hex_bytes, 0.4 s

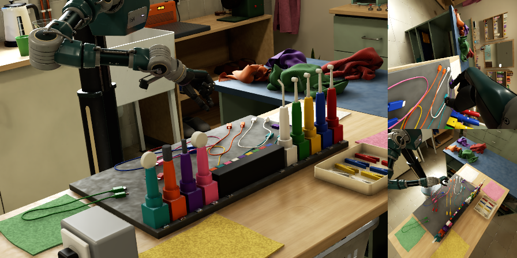R -4 572 1786, 54 82 -19, 35 -1 94, 14, tips 15 26 125, 15 66 126, 7 44 74, -10 40 66, -21 39 60. Base. Camera 710, -3 34 94, 100 8 0

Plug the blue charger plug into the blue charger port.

9A364E8526057FE501DC1800800800800800800800800800800800800800800800800800800
